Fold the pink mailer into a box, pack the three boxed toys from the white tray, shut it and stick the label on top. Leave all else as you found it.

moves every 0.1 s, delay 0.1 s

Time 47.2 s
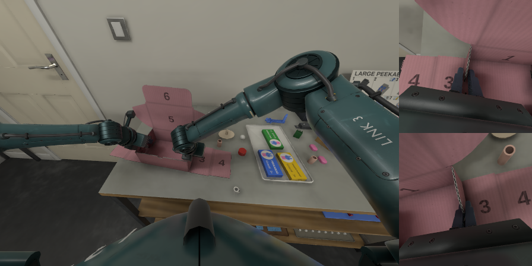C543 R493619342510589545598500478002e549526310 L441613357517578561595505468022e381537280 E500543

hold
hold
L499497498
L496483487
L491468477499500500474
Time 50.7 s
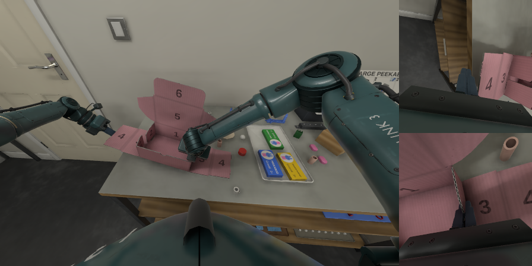C543 R494619343496587548596516478002e557526311 L403615363552585511583454469008e387547287 E500543

R499506501498500488500e474500498 L518486498503502491540
R499506501498501487500 L520477498503502492540
R499506501499501491500 L521474499503503492540
L523476499503503492540
L525480498503502494536e494491493
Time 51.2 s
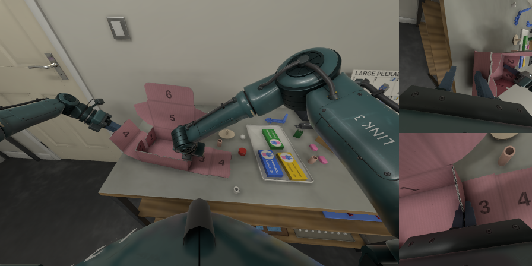C543 R493618343509588547598502478003e549525310 L414605362564576513574444463053e384545283 E500543

L528482498504501496500
L530486497504500498500
L532491496504500498500
L532496497505500498500
L531501496505500499500
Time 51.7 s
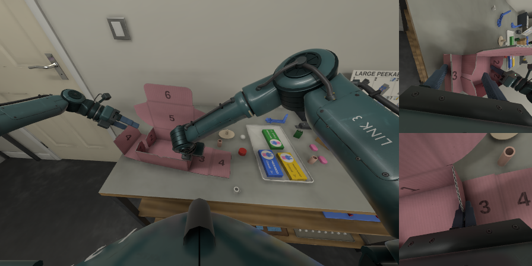C543 R493618343511588546597500478002e548525310 L430598361567572519572444458080e381542279 E500543

L527508486506500499500
L523513476507500498500
L520512478505500498500e490501484
L520505489501500499495
L518503496500500501500
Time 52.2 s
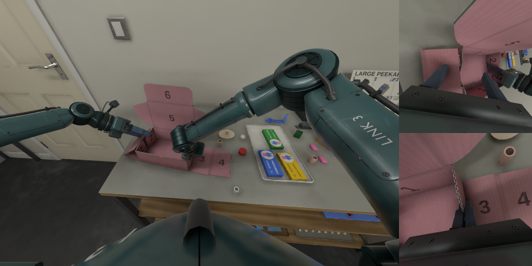C543 R493618343511588546598500478002e548525310 L442601353568569526571447453080e377542273 E500543

L515505499500499503484
L511510500501496507500
L506514503501493512491
L502517503502492514500
L501517503503491514497
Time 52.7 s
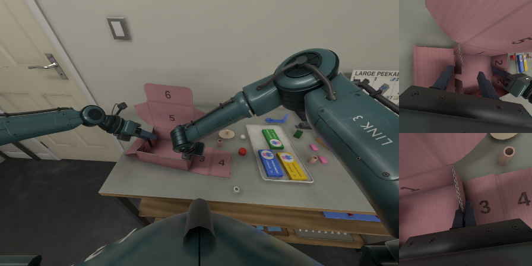C543 R493618343511588546597500478002e548525310 L446606353553578534583462459058e379538276 E500543

L500516503503491515500
L499515502502491515497e511490514
L498515503502491515500e510499513
L497516503503491515496e511507514
L498516504503492514500e512508515
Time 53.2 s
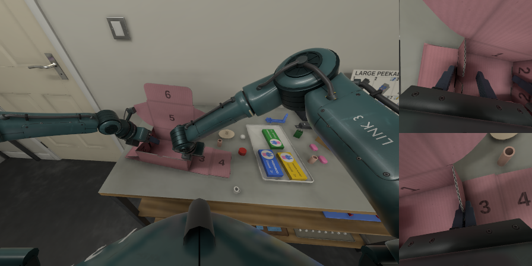C543 R493618343511588546597500478002e548525310 L446613354524586545595488472048e384534283 E500543

L498517503502492512496
L498516503502495507500
L497514502501498503494
L495510502
L495508502499500499490
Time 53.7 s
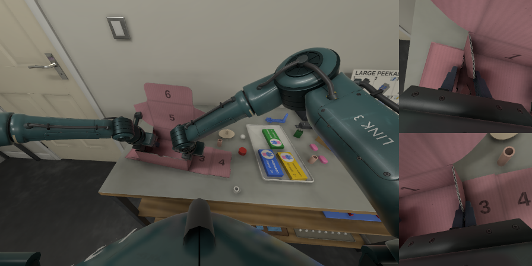C543 R493618343511588546597500477002e548525310 L445617355510586550598501479038e387536287 E500543

L494505502
R500506500 L494503502499500499488
L493500502499500499500
L495499502
L496498502
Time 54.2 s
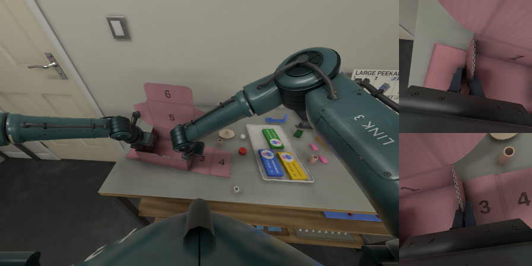C543 R493618343511588546597500478002e548525310 L443617355510587549598500479018e386536286 E500543

hold
hold
L498499502500500500490
hold
hold
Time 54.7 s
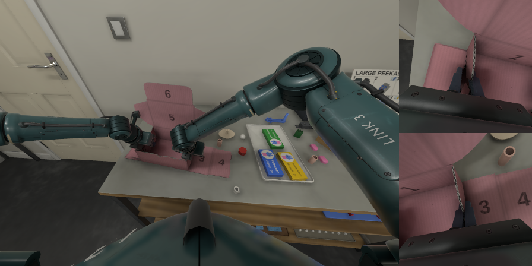C543 R493618343510588546597500477002e548525310 L443616355511587549598501478008e386536286 E500543

hold
L496501502
L496505502
L496510502
L496513502
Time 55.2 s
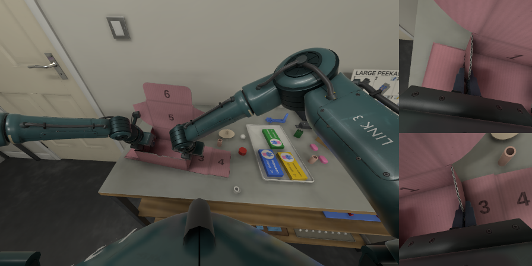C543 R493618343511588546597500477002e548525310 L443617356511586549598501478007e386536286 E500543

L496517501
L496517501
L496517501
hold
hold
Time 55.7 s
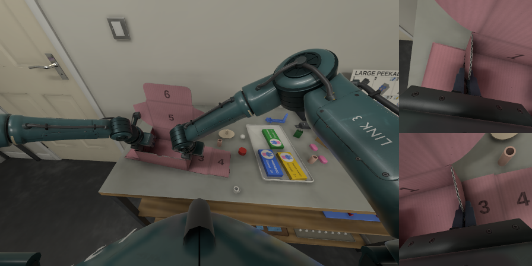C543 R493618343511588546597500477002e548525310 L443618356510586549598501478007e386537287 E500543

L496510501
L496504501499499499519
L496503502
L496503502
hold
hold
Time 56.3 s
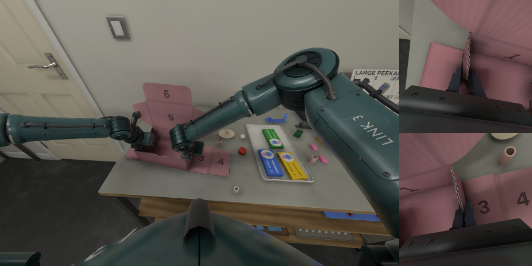C543 R493618343511588546597500478002e548525310 L444617355512587548597499478025e386537286 E500543

hold
L491501501
L489485492e491489489
L487467484500499502475e485482480
L485458483500500501500e482482474
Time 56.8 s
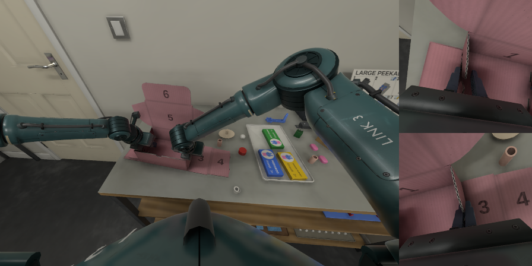C543 R493618343510588546598500478002e548525309 L443613352512587549598499478026e383534281 E500543

L487460487498502498500
L485466501494504493500
L482473515491506490500
L480478522490507487500
L479482522489507487500
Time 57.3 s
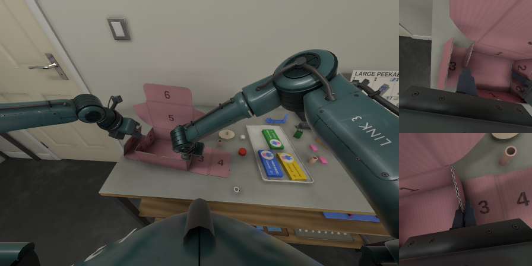C543 R493619343510588546597500478002e548525310 L435596352524589539595487473000e378530273 E500543

L472488520490507487500
L466496518491506487500
L460506515491505488500
L458513513491504490500
L459515511492504491500e514513520
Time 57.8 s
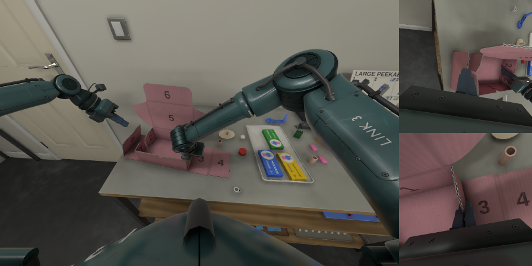C543 R493619343510588546597500478002e548525310 L417593360547586519586460468000e380536278 E500543

L463514509494503492500
L469512508498502494500
L476510506500502495500
L486506504501501497500
L495502502
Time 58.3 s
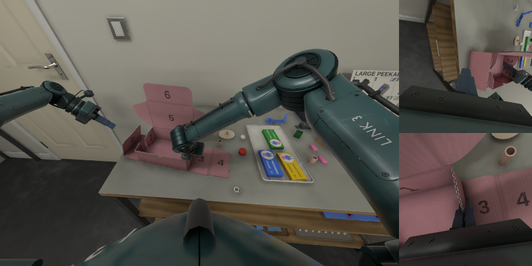C543 R493619343510588546597500478002e548525310 L401599363559580510578447467000e387543287 E500543

hold
hold
R503506499501500505500 L511518499499499504500
R503506499502500510500 L523535497499498508500
R503506499503500512500 L529542496499498510500e496503495
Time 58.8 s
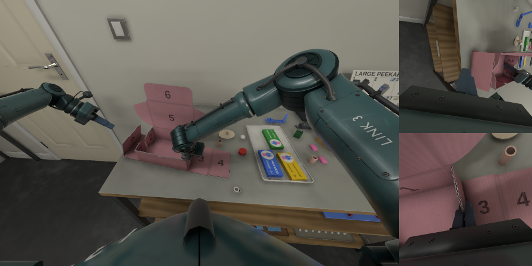C543 R493619343506588547597506478002e552525310 L403604363556582511580450467000e386544285 E500543

R503506498502500511500 L528537496499498509500e500501500
R502506499501500507500 L529526495e501500501
L529516494
L524508494
R501506499499500499500 L520505495500500500500
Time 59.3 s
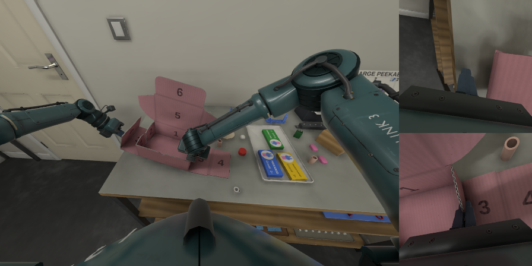C543 R494619343494586550596519478002e557526310 L418618361547587511585458469000e386544285 E500543

R501506499498500495500 L511501497
R501506499497500490500 L505497499
R500506500497500487500 L503493501502500500500
R500506500497500487500 L505489501504500499528
L507486500504500499500
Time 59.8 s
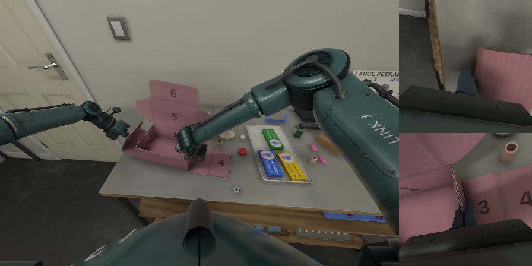C543 R493619343506588547597506478002e550525310 L423617360547587513586459469000e384543284 E500543

L508485500504500499500
R502507499499501497500 L509487500505501499500
L508489500504501498500
L505494500502500499500
hold
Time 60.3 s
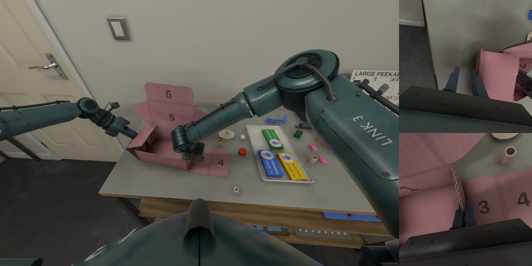C543 R493619343509588547598501478002e549526310 L427611360549585519584459465028e382541281 E500543

hold
L500500501500500499500
hold
hold
L505500501500502494500
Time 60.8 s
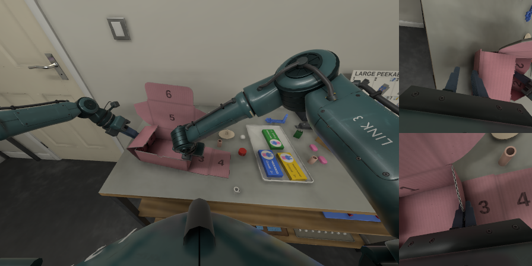C543 R493619343510588547598501478002e549526310 L427610360549585520584459465028e382541280 E500543

L510500502500504489500
L512500502501506486500e504510505
L513499502501506487500e504510503
L514498500503503491500e500509499
L514496499505501495500e496503494
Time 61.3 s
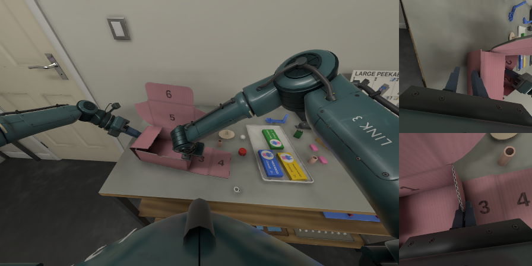C543 R493618343511588546597500477002e548526310 L432610360566574516572445458028e383546282 E500543

L511489499506500498500
L508484499505500499536
L509488493504500499500
L513495487504500499500
L521496484
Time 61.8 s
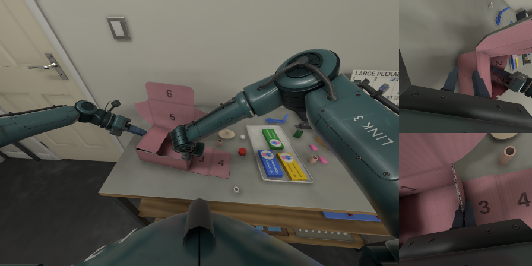C543 R493618343508588547598503479002e551525310 L436605359567570525572448454041e379544276 E500543

L528495485
L531496486499503500500
L530501486498503502500
R498506506 L525509487499500507500
L521516490500498512500
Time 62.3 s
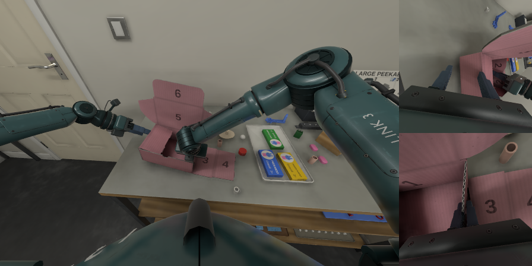C543 R494619341504589545598505482008e553525310 L441602357563571531576452455060e378541275 E500543

L520521491500497514500
L519521491500496514495e513481518
Re487508500 L517521490500496514500e513483517
L513524491500496515500e514492518
L512532492499496516500e515502520
